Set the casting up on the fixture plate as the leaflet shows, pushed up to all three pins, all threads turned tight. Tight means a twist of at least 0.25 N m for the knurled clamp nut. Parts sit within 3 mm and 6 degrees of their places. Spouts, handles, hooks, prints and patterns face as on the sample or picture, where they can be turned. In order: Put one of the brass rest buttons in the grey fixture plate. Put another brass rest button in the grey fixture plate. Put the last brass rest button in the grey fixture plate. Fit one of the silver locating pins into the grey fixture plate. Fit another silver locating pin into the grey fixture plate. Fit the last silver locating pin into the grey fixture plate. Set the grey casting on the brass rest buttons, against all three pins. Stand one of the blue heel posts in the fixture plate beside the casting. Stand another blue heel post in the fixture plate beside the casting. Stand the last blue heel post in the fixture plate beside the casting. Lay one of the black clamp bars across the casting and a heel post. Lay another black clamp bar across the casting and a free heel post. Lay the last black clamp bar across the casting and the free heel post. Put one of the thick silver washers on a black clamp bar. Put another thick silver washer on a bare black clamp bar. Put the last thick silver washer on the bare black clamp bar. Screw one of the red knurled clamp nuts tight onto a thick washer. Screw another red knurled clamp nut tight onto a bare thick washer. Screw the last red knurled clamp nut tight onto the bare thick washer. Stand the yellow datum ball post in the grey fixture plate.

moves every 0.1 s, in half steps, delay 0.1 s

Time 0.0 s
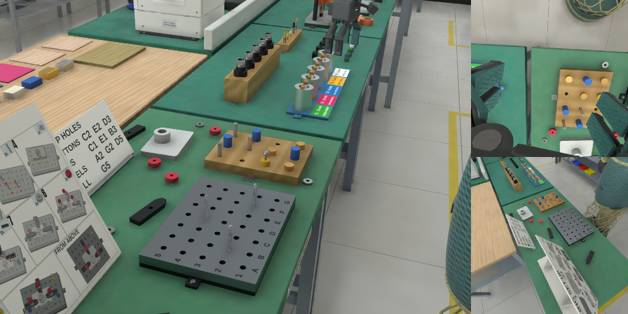C529 R585617642499600501447500415112e658523553

hold
B500500503
B500500512
B500500525
R496500497 B500500538
B500500549
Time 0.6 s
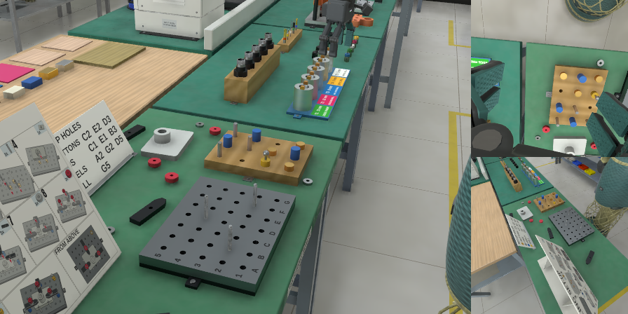C529 R578617637499600501451500413112e656523552

R497500495 B500500557
B500500566
B500500572
B500500576
B500500577
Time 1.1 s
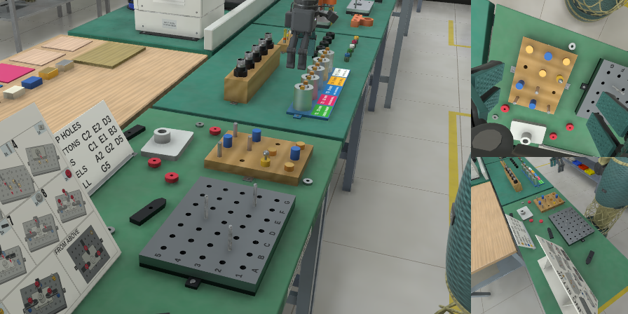C529 R549617607499600501473500404112e645523544

B500500577
B500500574
B500500570
B500500563
B500500555
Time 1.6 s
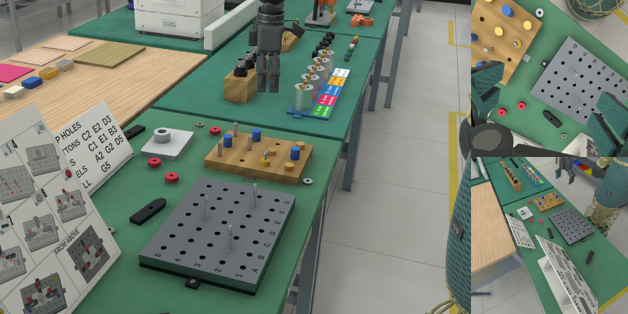C529 R525617566499600500500500400112e635523532

B500500544
B500500533
R502500502 B500500521
R501500504
R501498504
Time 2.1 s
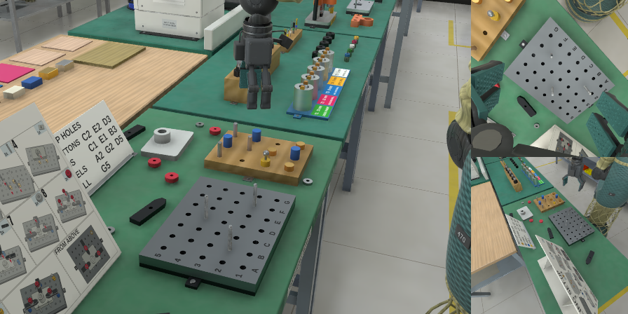C529 R518617545499600501513501401112e631523524

hold
hold
hold
R507506509500500500460
R512516524500500498460
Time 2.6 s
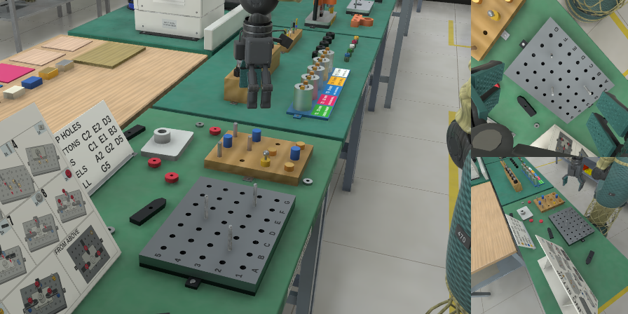C529 R518617546499600500513500401111e631523524

R521528544498502498460e497500506
R527538557498502500460e498500502
R533546570500504500478e498498510
R540550579502506500500e498496524
R541554584502506500500e497494534
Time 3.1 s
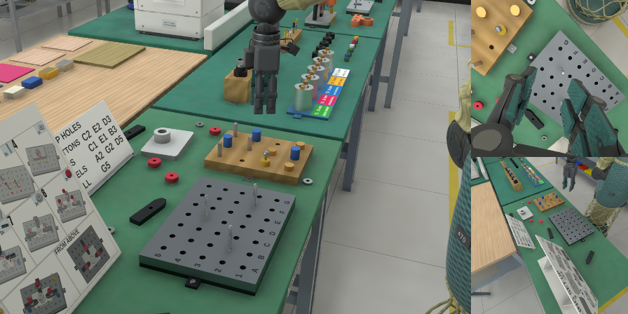C529 R525627560500600499511499401044e631522527

R541554584500504500500e494494540
R540554581500504500500
R540552581502506500500
R542552582502506500500
R542554582502506498500
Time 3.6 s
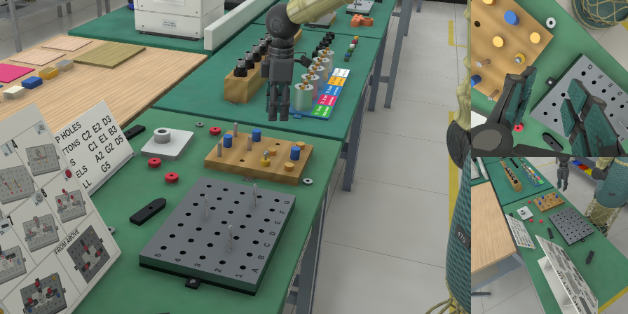C529 R536642583500600499506499400044e629521539

R540554581502506498500e469504530
R538554581500506500500e460510512
R538554579502506500500e449514502
R538556579502506500500e454514521
R538556577502506500500e464510549
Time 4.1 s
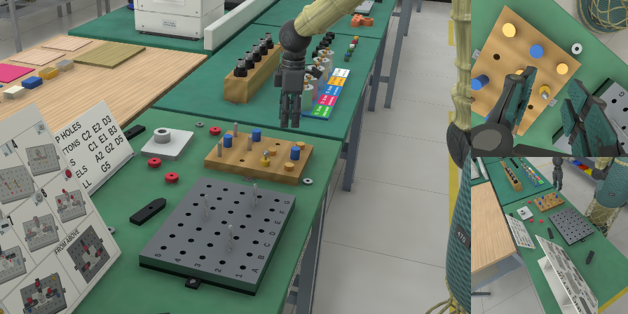C529 R547657605500600499501499400044e621522547

R537556575e472510562
R534554568502504500500
R529552559
R523546548502504498500
R516542537
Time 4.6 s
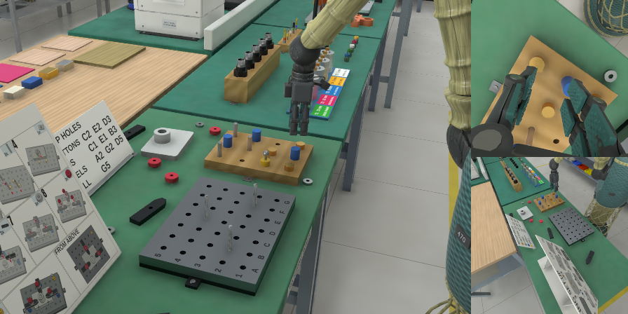C529 R556672624500600499497499400044e613525564

R510536524
R506526513
R503512505
hold
R500500498
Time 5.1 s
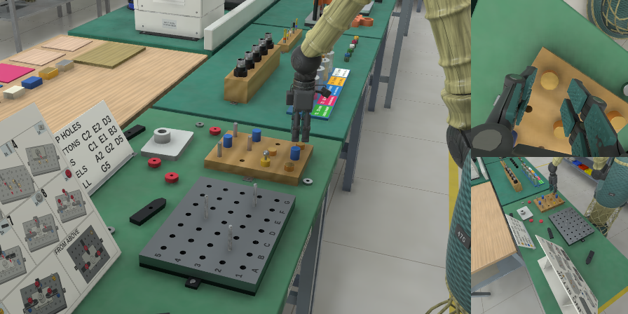C529 R558679629500600500496500400044e608528573

hold
hold
R504506501
R508514501500500502500
R506526501
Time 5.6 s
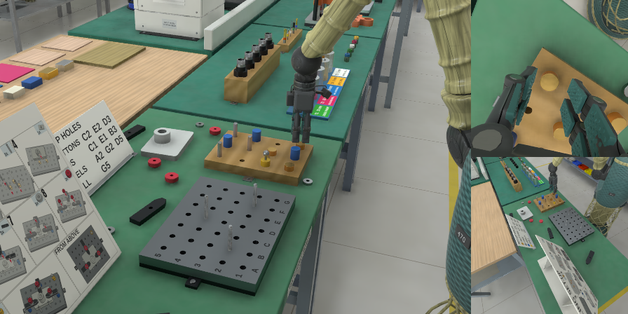C529 R559680629500600500496500400044e608528573

R504532501
R500530500
R500522498
hold
hold
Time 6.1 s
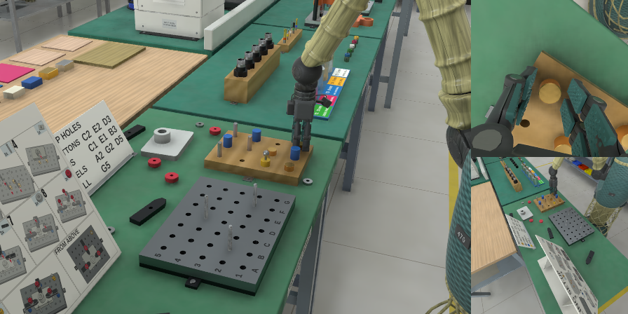C529 R559688629500600500496500400044e605530579

R500498498500500500474
hold
hold
R500500500
hold
hold
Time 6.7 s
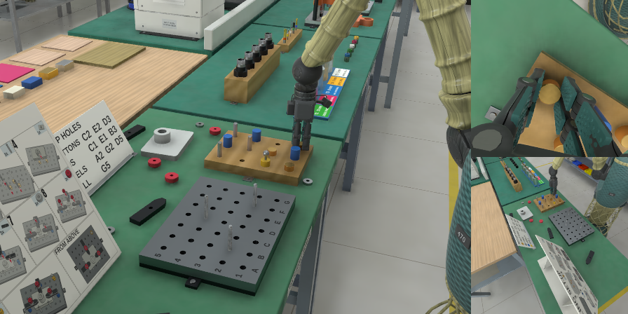C529 R559688629500600500496500400025e605530579

R500500498500500500504
R500498498
R500492500
R500478500
R500464498
R501454496
R499452496
R495456491e516488462
